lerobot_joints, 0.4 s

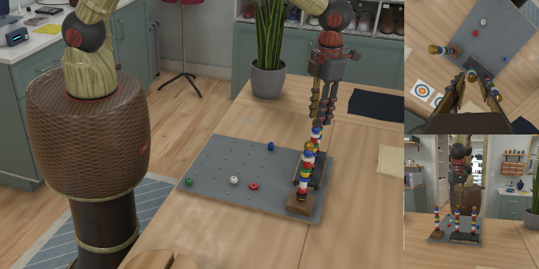R joints -4 33 20 68 0 59 143, 735 43 243, 0 0 -100, -65 76 0, 35. Torso joints 378. Base. Camera 800 -1042 833, -30 79 -53, 94 35 0
{"j1.pos": -3.5, "j2.pos": 33.3, "j3.pos": 19.5, "j4.pos": 68.2, "j5.pos": -0.2, "j6.pos": 58.9, "j7.pos": 143.3, "grip.pos": 27, "t1.pos": 377.7, "forward.pos": 0.0, "left.pos": 0.0, "turn_left.pos": 0.0}

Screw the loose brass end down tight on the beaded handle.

{"j1.pos": -3.5, "j2.pos": 28.5, "j3.pos": 18.6, "j4.pos": 70.6, "j5.pos": 0.3, "j6.pos": 62.4, "j7.pos": 134.6, "grip.pos": 57, "t1.pos": 377.8, "forward.pos": 0.0, "left.pos": 0.1, "turn_left.pos": 0.0}
